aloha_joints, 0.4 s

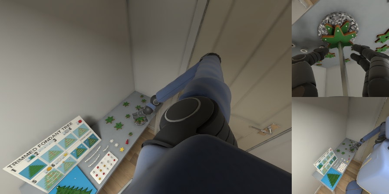R joints 48 88 -97 129 -14 -49 39, 499 -536 84, 51 -16 -84, 50 85 14, 67, tips 0 -46 173, 15 44 175, -15 43 175. Torso joints 896. Base. Head -55 43. Camera 100 -79 898, 42 -60 -68, -82 -57 0
[0.830, 1.538, -1.690, 2.246, -0.244, -0.862, 0.685, 0.44, 0.000, -0.046, 0.173, 0.015, 0.044, 0.175, -0.015, 0.043, 0.175, 0.896, 0.000, 0.000, 0.000, -0.966, 0.743]

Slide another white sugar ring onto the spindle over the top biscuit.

[0.836, 1.567, -1.660, 2.360, -0.417, -0.914, 0.829, 0.44, 0.000, -0.046, 0.173, 0.015, 0.044, 0.175, -0.015, 0.044, 0.175, 0.896, 0.000, 0.000, 0.000, -0.965, 0.743]
